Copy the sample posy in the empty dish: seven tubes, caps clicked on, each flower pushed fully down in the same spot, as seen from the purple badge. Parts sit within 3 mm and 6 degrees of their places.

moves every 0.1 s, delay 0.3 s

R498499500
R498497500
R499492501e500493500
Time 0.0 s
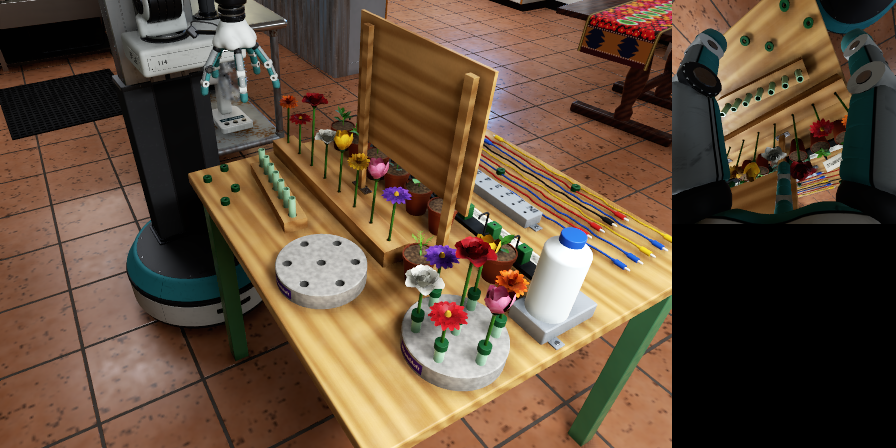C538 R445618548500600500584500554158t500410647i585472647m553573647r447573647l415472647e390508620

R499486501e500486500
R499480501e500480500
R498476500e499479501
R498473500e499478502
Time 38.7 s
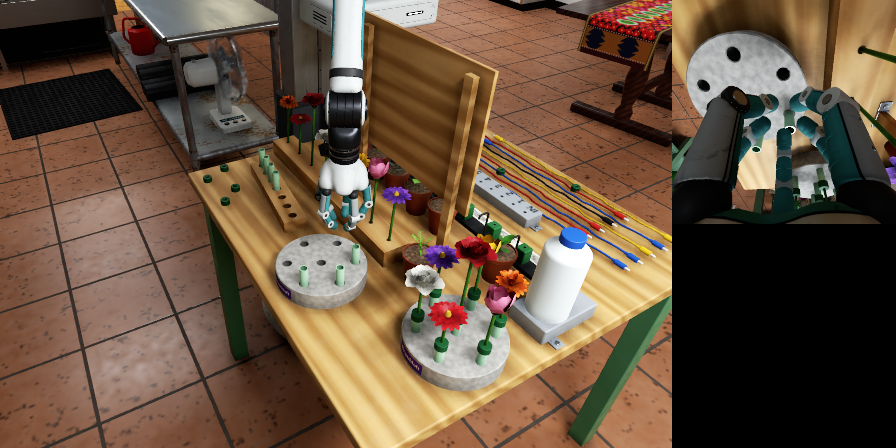C538 R505659467500600499586500450031t500477647i522493646m513519647r486519647l478493646e509514529

R469499548
R469499548
R469499547500501500500
R469500547
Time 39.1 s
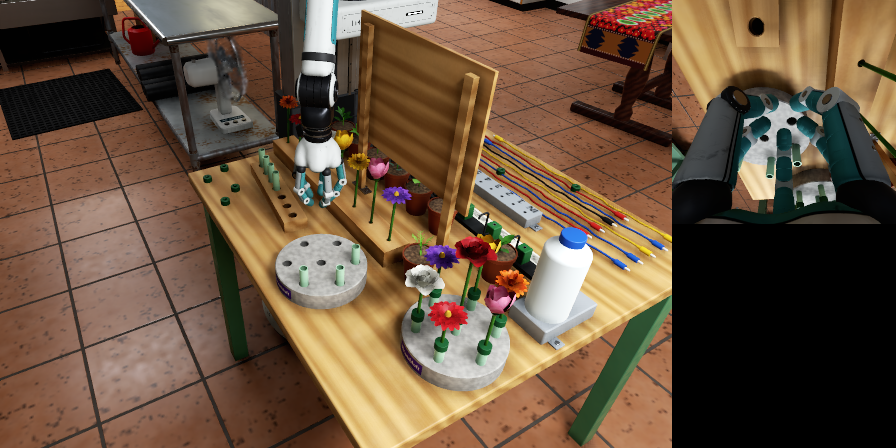C538 R491658490500600500586500449031t500477647i523493646m513519647r486519647l478493646e499504536

R469501547
R470504546
R471507545
R476510537
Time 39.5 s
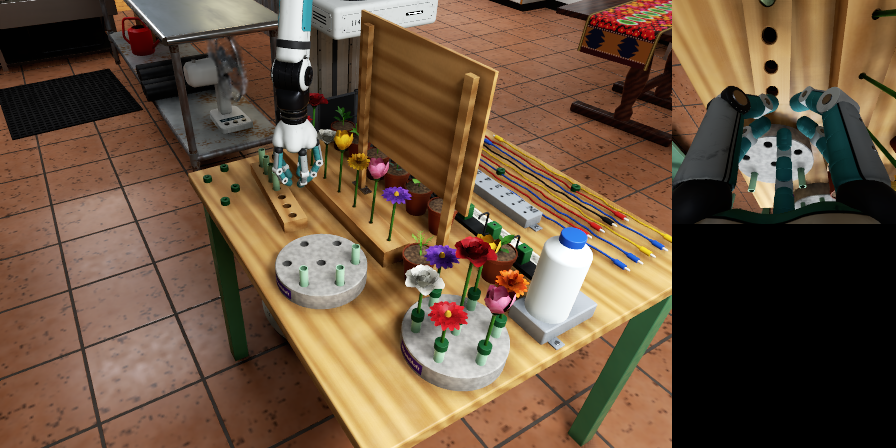C538 R479658507501600499586499448031t500477647i523493646m513519647r486519647l478493646e491500542

R484513525
R492511514
R497505505500501501500
hold
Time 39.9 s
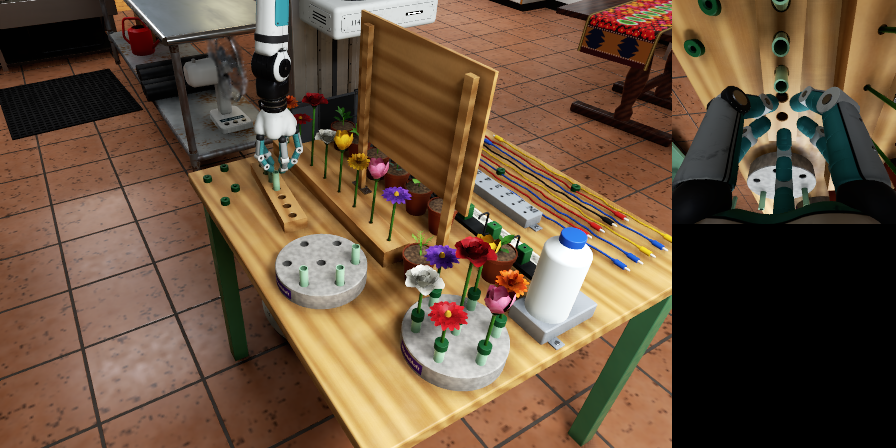C538 R466662527501600499586499448031t500477647i523493646m513519647r486519647l478493646e478501547

hold
hold
R500508501
R501517501
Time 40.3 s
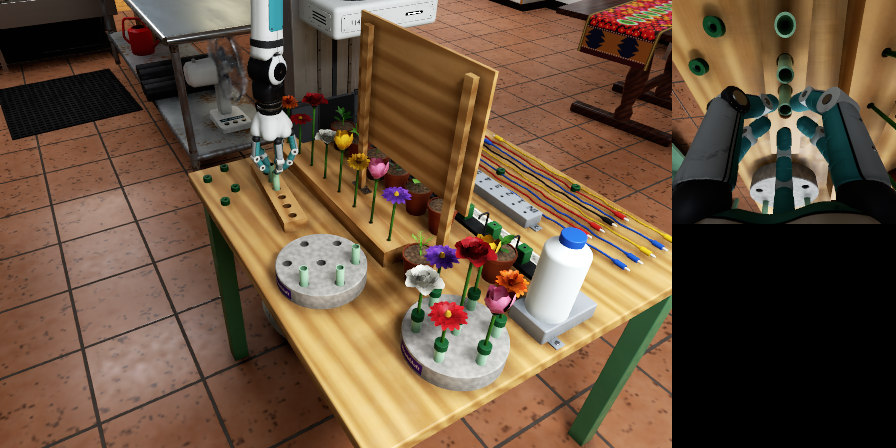C538 R465664529500600500585500447031t500477647i523493646m513519647r486519647l478493646e476502547

R501520500
R501517500
R500510501
R500503501500500500500
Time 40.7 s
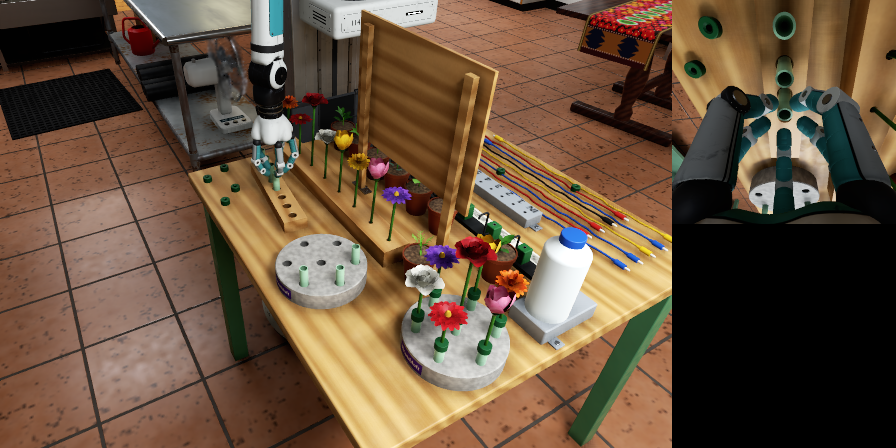C538 R465669529500600500585500447031t500477647i523493646m513519647r486519647l478493646e475507544

hold
Rt500502500i499500500m499498499r501499500l501501500
Rt500505500i496501500m497495499r503496500l504502500
Rm497495500
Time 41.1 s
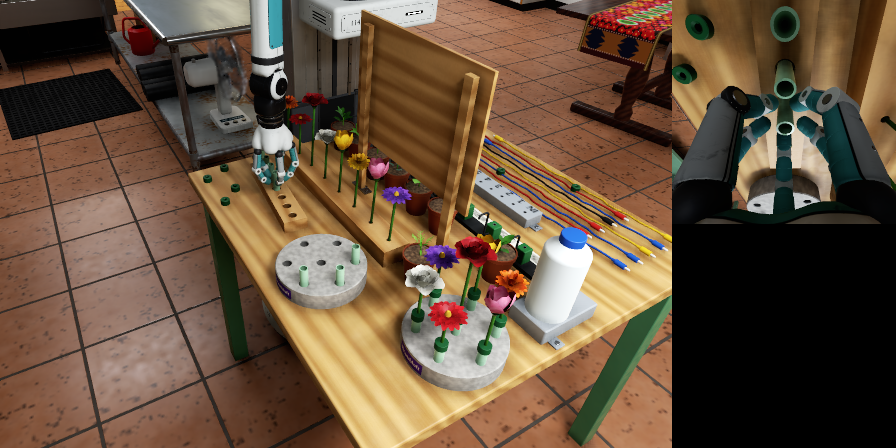C538 R465673528500600500585500447031t500477647i523493646m513519647r486519647l478493646e474510543

Rt500505500i496502500m497496500r503496500l505501500
Rt500505500i496502500m497496500r503496500l505501500
Rt500505500i496502500m497496500r503496500l505501500
Rt500505500i495501500m497496500r503495500l505502500
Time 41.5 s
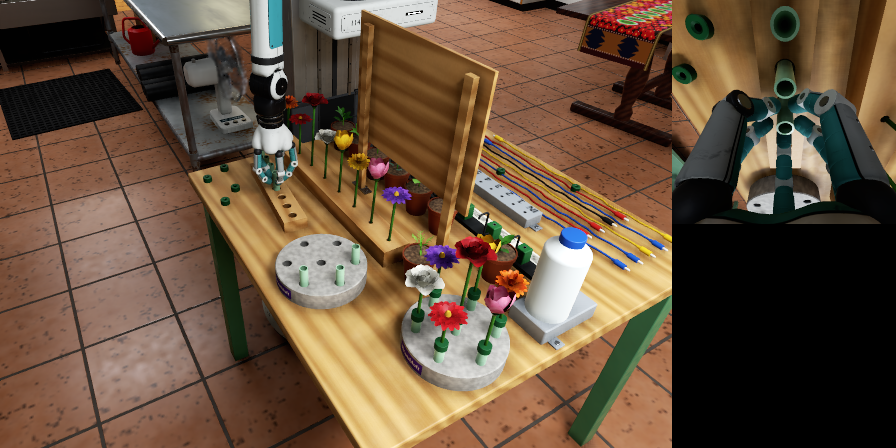C538 R465673528500600500585500448022t500481647i520493646m511515647r488516647l481494647e474510543

Rt500500499i495501500m500500499r503495500l505502500
Rt500499499i499500500m500500499r501499499l505502500
Rt500505497i495501497m496494496r504495496l504501497
Rt500509496i491503494m493490494r506492494l508503494
